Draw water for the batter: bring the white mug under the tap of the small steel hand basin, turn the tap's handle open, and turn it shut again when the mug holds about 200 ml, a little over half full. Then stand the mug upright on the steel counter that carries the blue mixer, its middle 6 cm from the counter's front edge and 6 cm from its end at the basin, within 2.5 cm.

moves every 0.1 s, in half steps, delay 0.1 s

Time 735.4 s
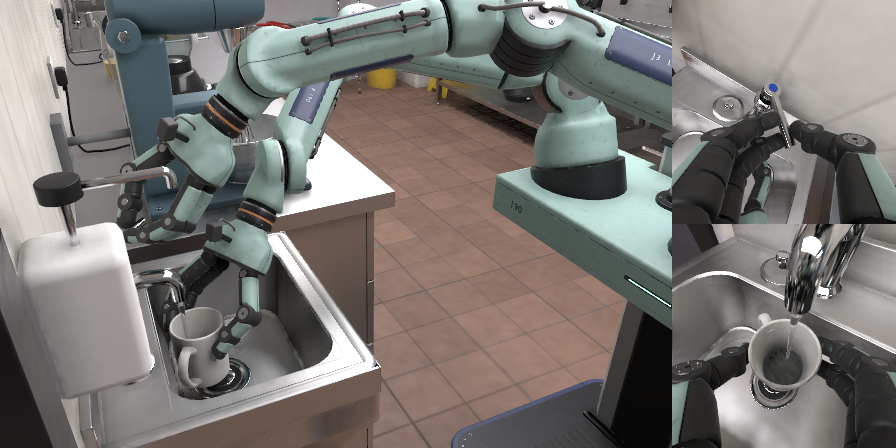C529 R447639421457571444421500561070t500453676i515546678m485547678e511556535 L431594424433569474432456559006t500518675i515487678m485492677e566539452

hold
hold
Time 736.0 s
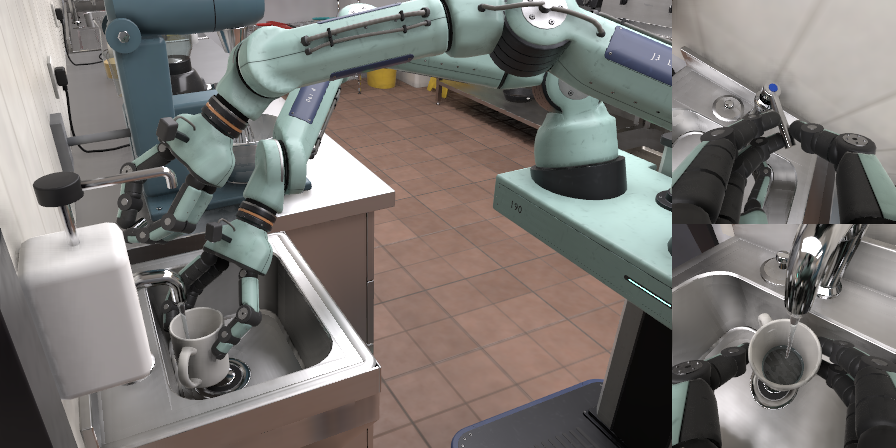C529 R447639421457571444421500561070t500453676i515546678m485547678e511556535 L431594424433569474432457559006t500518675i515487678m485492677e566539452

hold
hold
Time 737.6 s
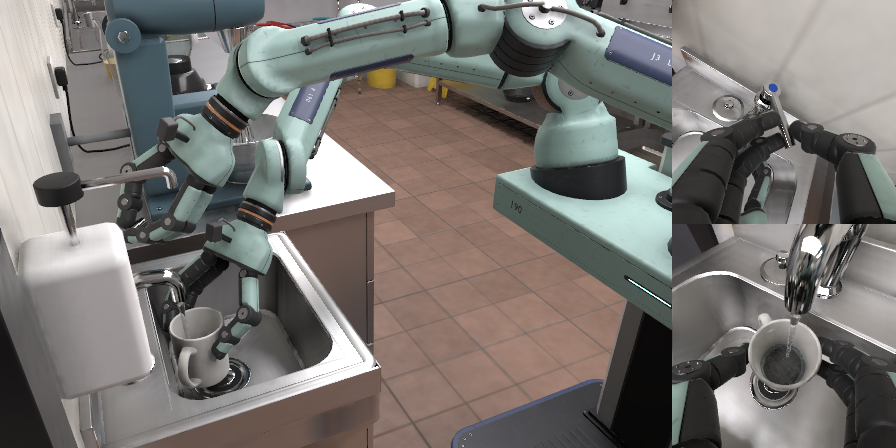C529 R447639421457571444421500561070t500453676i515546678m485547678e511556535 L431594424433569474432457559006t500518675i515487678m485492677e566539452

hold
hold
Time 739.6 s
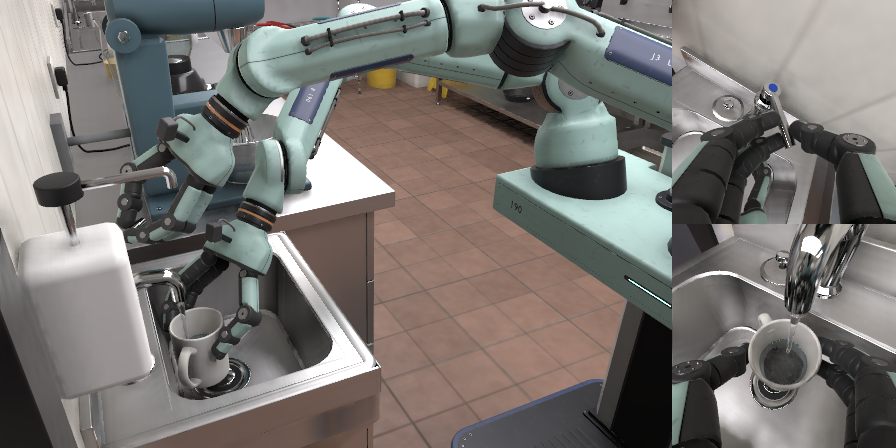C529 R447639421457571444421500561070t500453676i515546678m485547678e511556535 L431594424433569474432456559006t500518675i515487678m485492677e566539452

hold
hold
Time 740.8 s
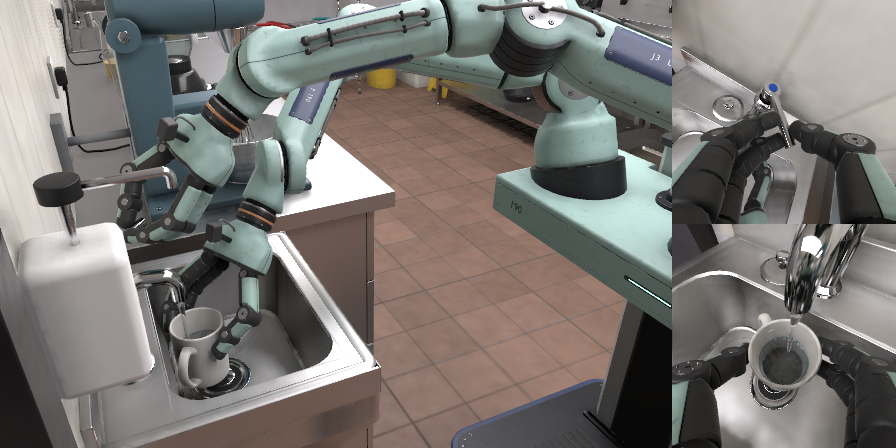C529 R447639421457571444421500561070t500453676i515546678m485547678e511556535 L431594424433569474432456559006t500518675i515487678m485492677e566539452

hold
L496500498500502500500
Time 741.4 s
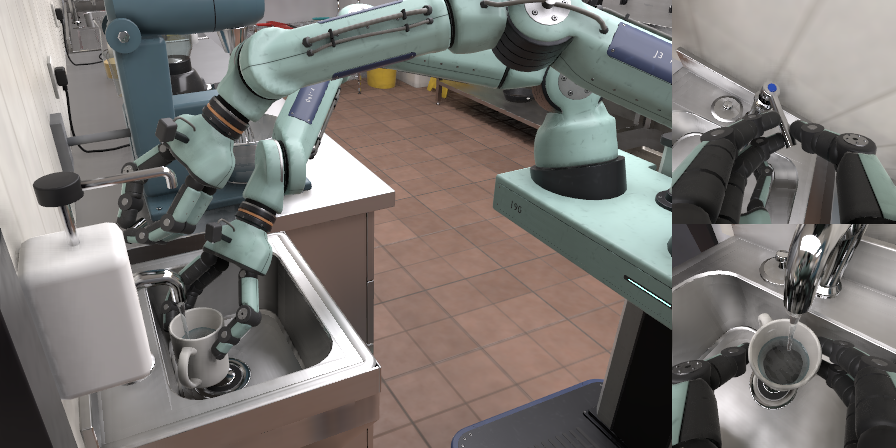C529 R447639421457571444421500561070t500453676i515546678m485547678e511556535 L432594424432570478436457563007t500519676i515487678m485492677e567533448

L515500483500534500500
L515500483500536500500
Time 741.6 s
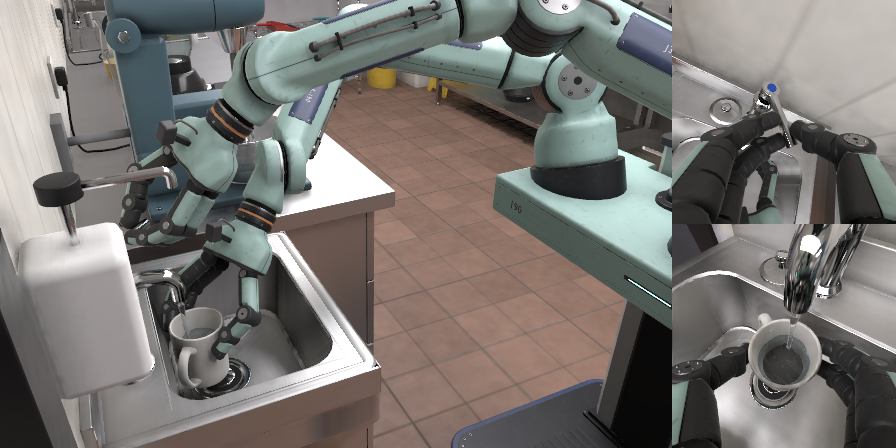C529 R447639421457571444421500561070t500453676i515546678m485547678e511556535 L433594422430570486443457570007t500519676i515487678m485493676e569527442

L515500483500536500500
L513500483500534500500
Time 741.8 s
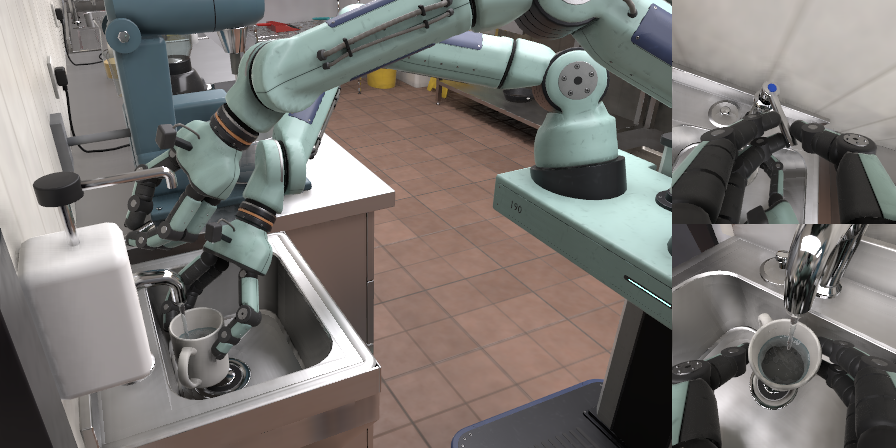C529 R447639421457571444421500561070t500453676i515546678m485547678e511556535 L435594421428570495452457577007t500519676i515487678m485493676e570522433

L511500483502534500500
L511500483502536500500
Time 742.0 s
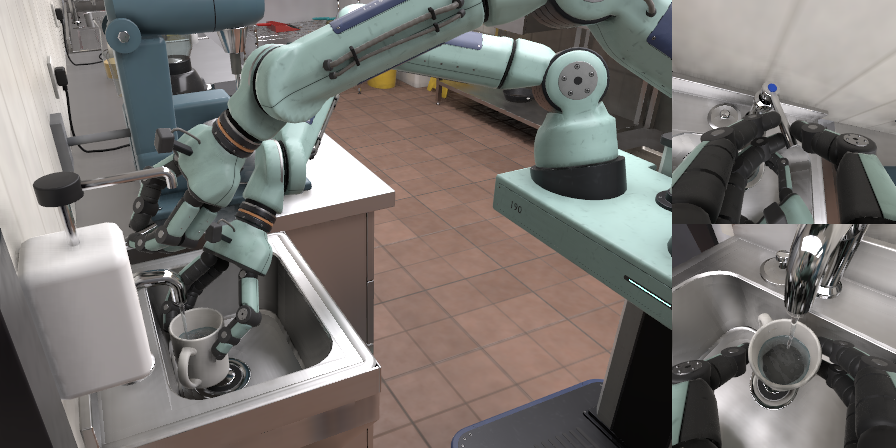C529 R447639421457571444421500561070t500453676i515546678m485547678e511556535 L436594419428570505464457583007t500519676i515487678m485493676e571520423

L511500481500536500500
R502498500 L509500482500536500500
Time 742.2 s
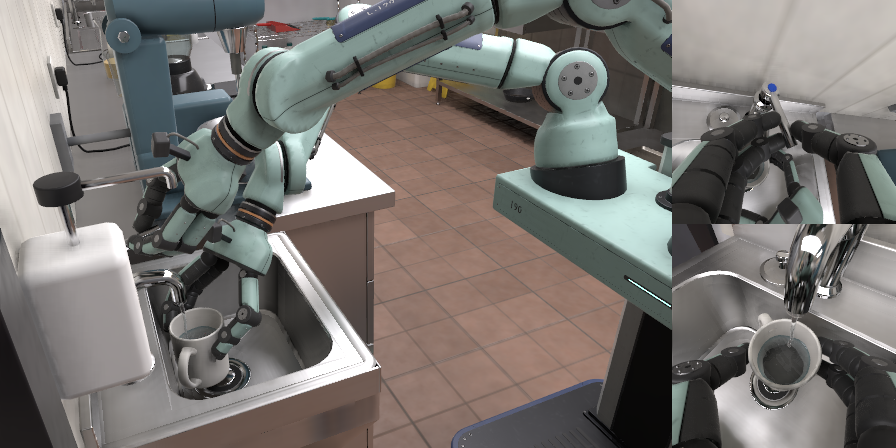C529 R447639421457571444421500561070t500453676i515546678m485547678e511556535 L437594418429570512472457586007t500519676i515487678m485493676e571519414

L509500482502534500500
L507498484502532500500
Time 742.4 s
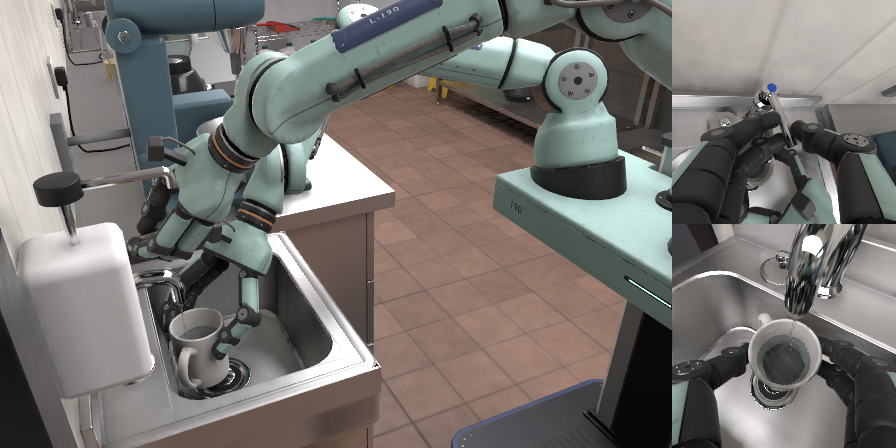C529 R447639421457571444421500561070t500453676i515546678m485547678e511556535 L438594416431570520483457589007t500519676i515487678m485493676e571521406

L505498488500526500500
L504498492500518502500
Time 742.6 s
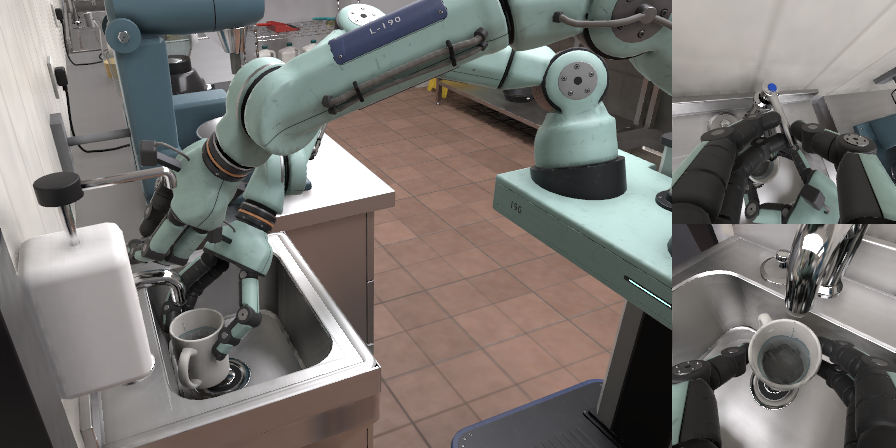C529 R447639421457571444421500561070t500453676i515546678m485547678e511556535 L439594414435570529494457590007t500520676i515487678m485493676e570524401

Li500508497m500505498
hold
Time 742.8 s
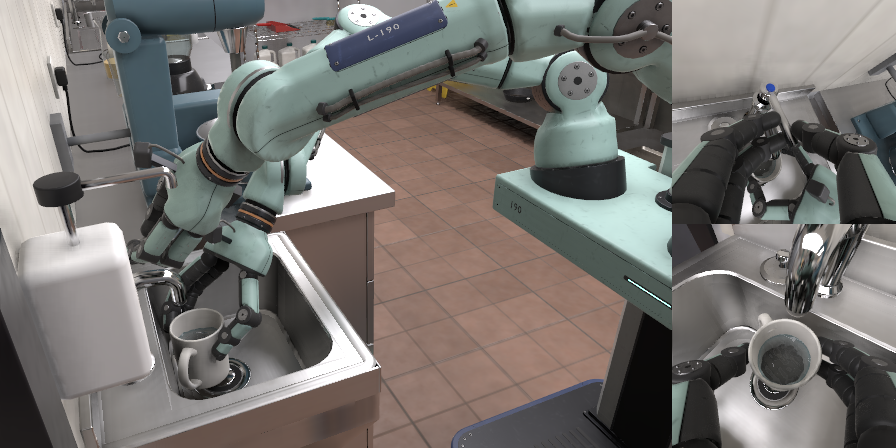C529 R447639421457571444421500561070t500453676i515546678m485547678e511556535 L439594414435570531497457590008t500521677i515487678m485494676e570525399

hold
L504500498
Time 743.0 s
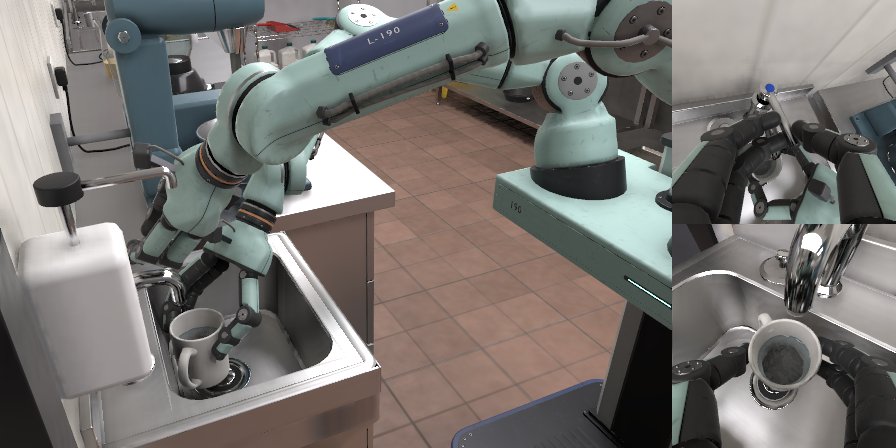C529 R447639421457571444421500561070t500453676i515546678m485547678e511556535 L439594414435569531497457590008t500521677i515487678m485494676e570525399

hold
Lt500491497i500506498m500503499
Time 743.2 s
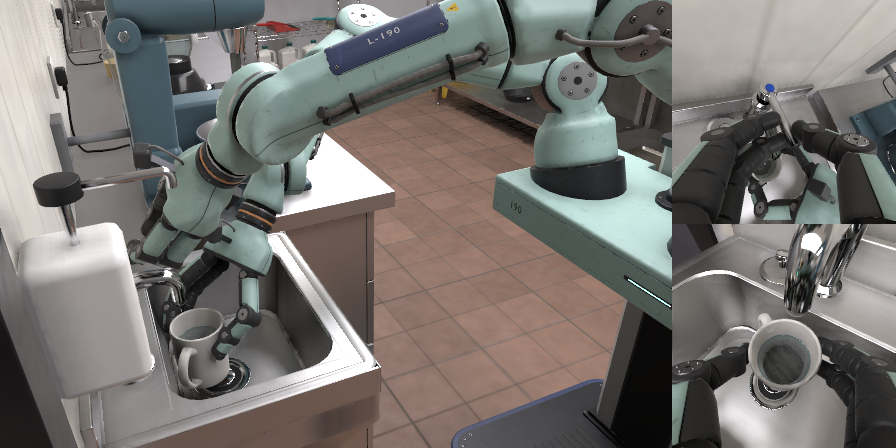C529 R447639421457571444421500561070t500453676i515546678m485547678e511556535 L439594414435569531497457590008t500521677i515487678m485494676e570525399

L502500500500498500500t500497499i500502499m500501499
L502500502500494500500t500501500i500499500m500499500
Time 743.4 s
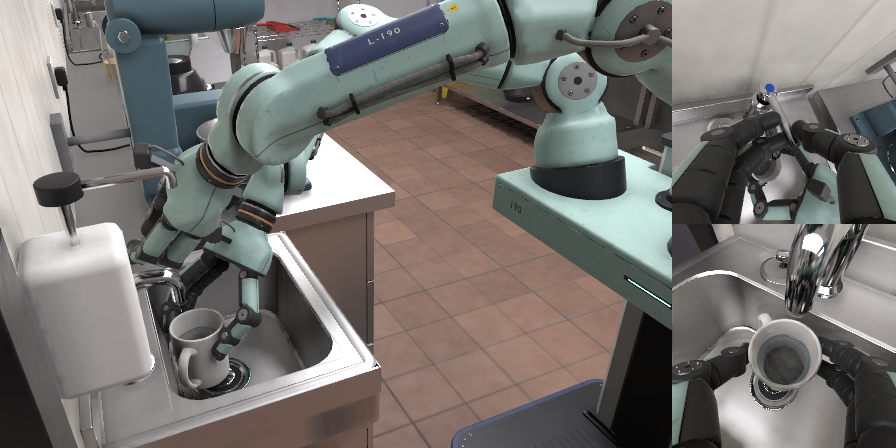C529 R447639421457571444421500561070t500453676i515546678m485547678e511556535 L439594414435569531497456590008t500521677i515487678m485494676e570525399

R504494504
R508490506 Lt500501500i500498500m500499500
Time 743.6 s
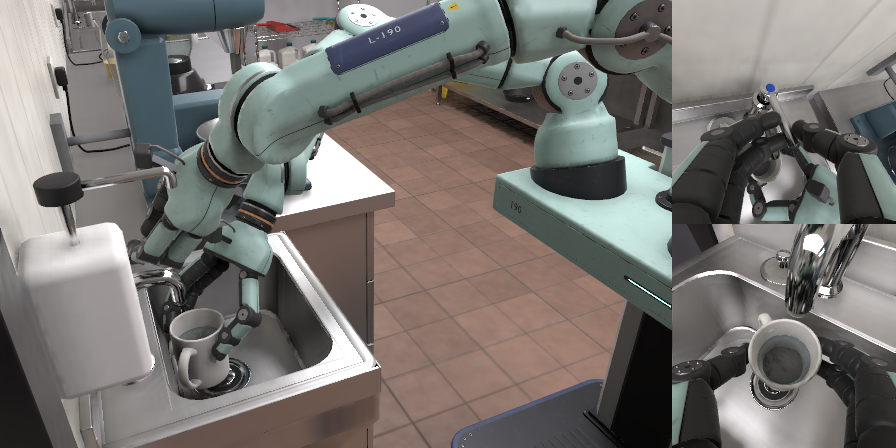C529 R448639421457571444421500561070t500453676i515546678m485547678e511556535 L439594414434569530494457590010t500522677i515487678m485492676e570524400

R514486509 L502498500t500501500i500498500m500499500
R523480511e505486518 Lt500503500i500496500m500497500
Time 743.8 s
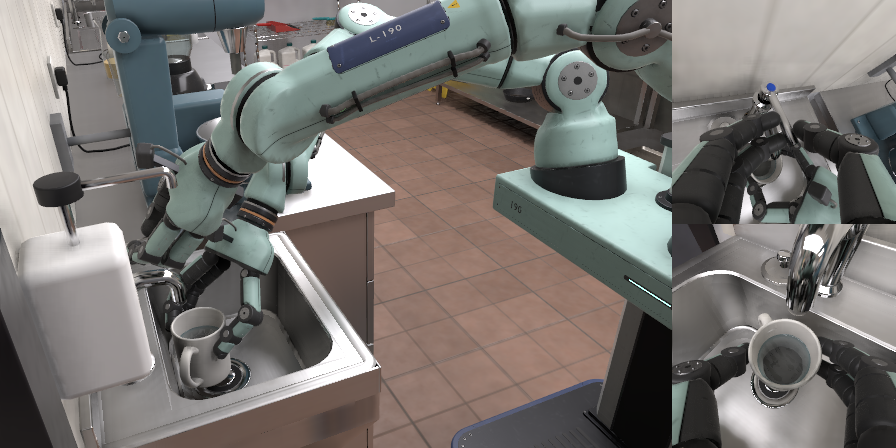C529 R449638422457571444421500561070t500453676i515546678m485547678e512555536 L439594414434569530495456590012t500523677i515486678m485492676e571524400

R531472516e509478526 L506492498t500507499i500491500m500490500
R533462522e513466527 L514486495t500510499i500488500m500483501
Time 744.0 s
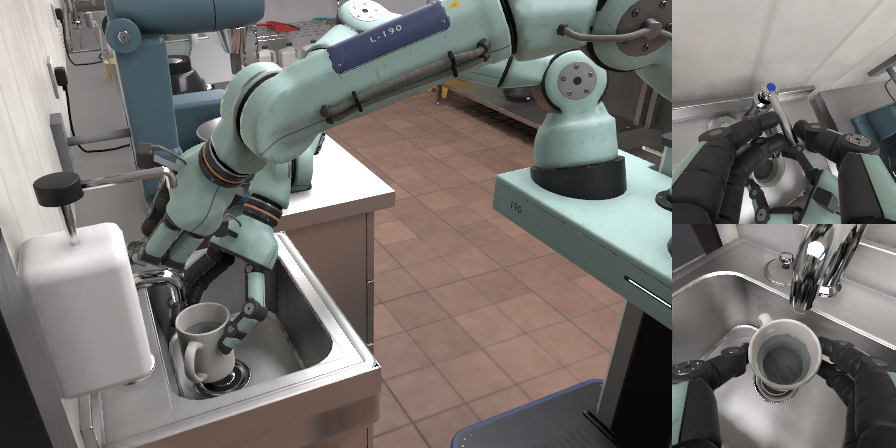C529 R452635423457571444421500561070t500453676i515546678m485547678e513553539 L439594414434569530495456590017t500526677i515483678m485489676e571523400

R535450524e518454529 L526474491t500511500i500487501m500481502
R539440524e521446527 L535464488t500507500i500490500m500485501
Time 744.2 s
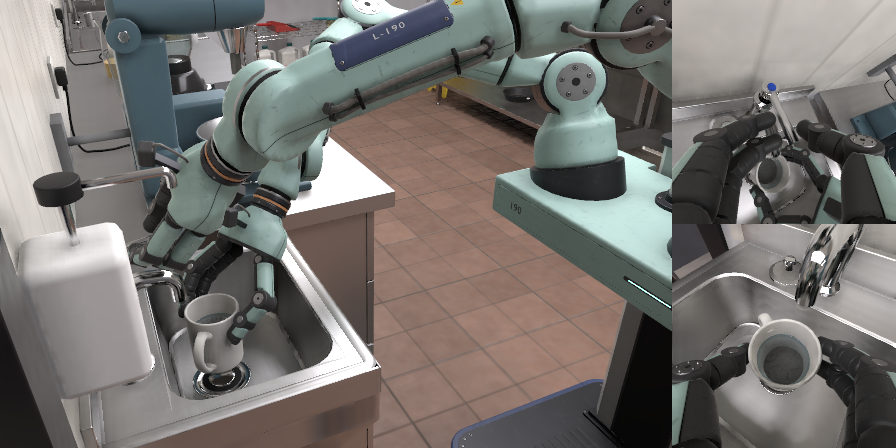C529 R456630426456570444421500561070t500453676i515546678m485547678e515548542 L442592413434569530495456590034t500533676i515475678m485478677e573520399

R535434528e528438529 L549456479t500502500i500494500m500491501
R531428528e531436526 L563454475t500499500
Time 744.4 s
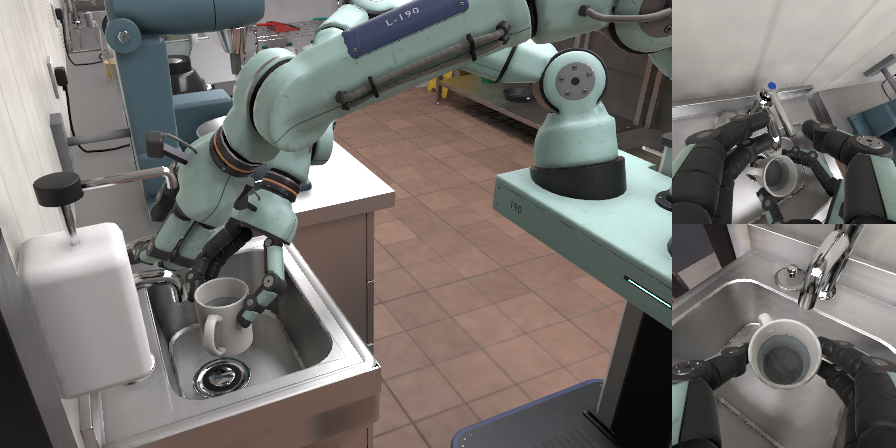C529 R459626428456570444421500561070t500453676i515546678m485547678e517542546 L445588412434569530495456590042t500535676i515471678m485471678e578515397

R528428533 L575456472t500498500
R528434539 L583460472t500498500
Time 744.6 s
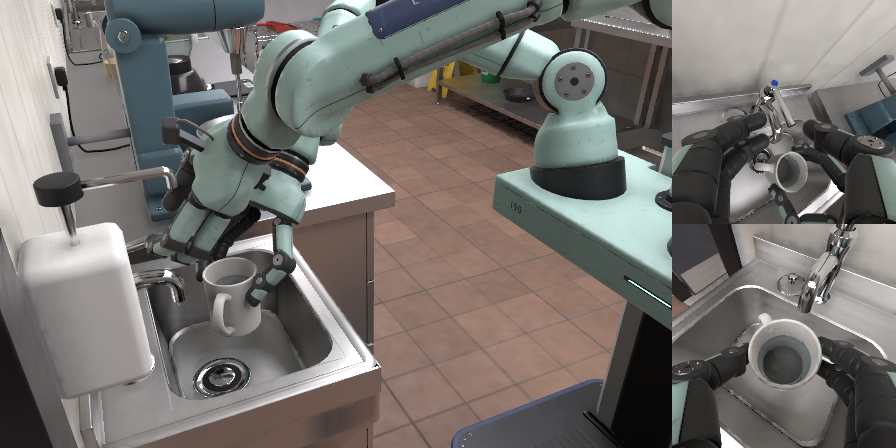C529 R462618431456570444421500561070t500453676i515546678m485547678e521535549 L452583409434569529495456590043t500535676i515469678m485469678e585508394

R529444549 L591464469
R531458560 L596464467
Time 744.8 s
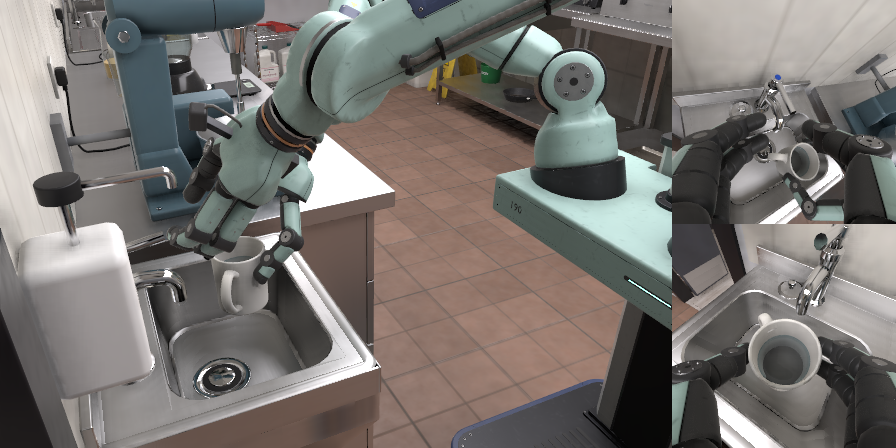C529 R466610437456570444421500561070t500453676i515546678m485547678e526528553 L464578405434569529495457590042t500533676i515469678m485469678e594502391

R534472574e549458558 L596466467
R536482582e553464563 L593466469
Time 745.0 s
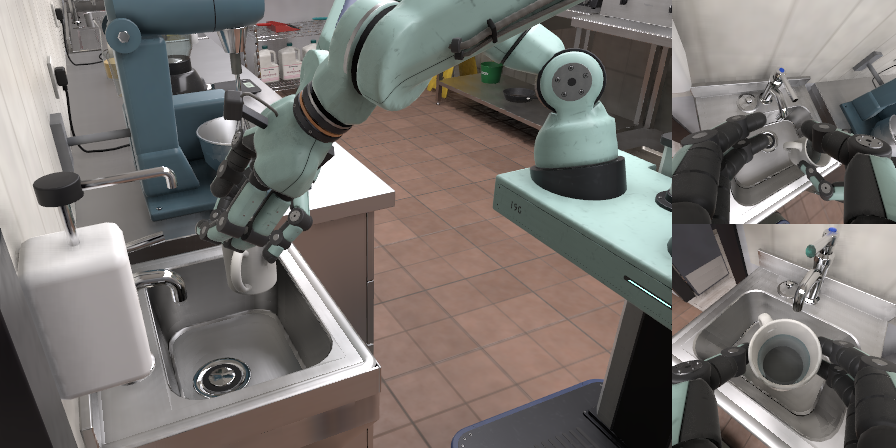C529 R468607442456570444421500561070t500453676i515546678m485547678e532523559 L471575402434569529495457590042t500533676i515469678m485469678e603496388

R537492592e561464563 L581472472
R539496596e567462561 L569476476
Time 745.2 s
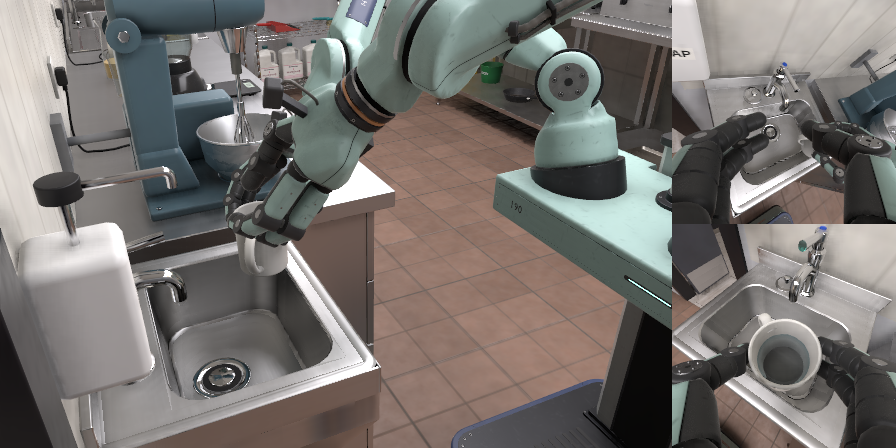C529 R472606452456570444421500561070t500453676i515546678m485547678e538519566 L481572398434569529495457590042t500533676i515469678m485469678e612492386

R539498598 L549484483
R539500598 L532490490
